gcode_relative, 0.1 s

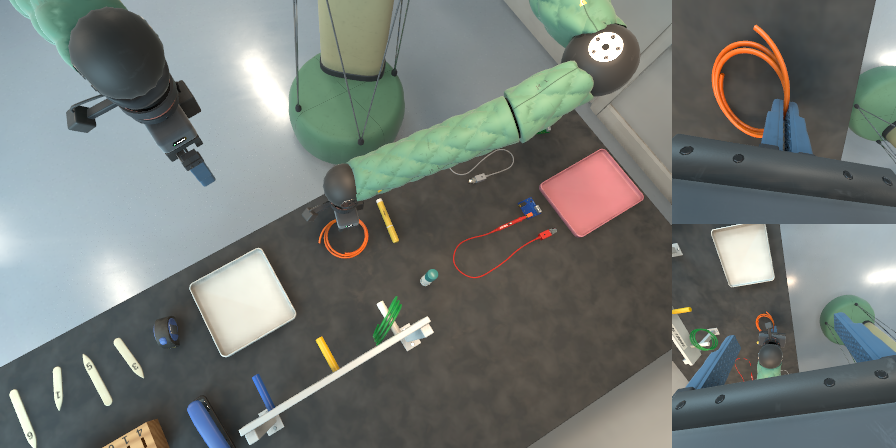R 864 -101 1307, -1 0 -100, -70 -71 0, 110. L 781 123 847, 2 0 -100, -91 -41 -1, 5. Camera 1116 175 1896, -29 -6 -96, -19 98 0

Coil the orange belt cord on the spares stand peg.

T1 G91 G1 X-0.2 Y-0.5 Z0.1
T2 G91 G1 X2.2 Y-0.1 Z20.2 A-1.1 B-1.4 C1.3 S0.0
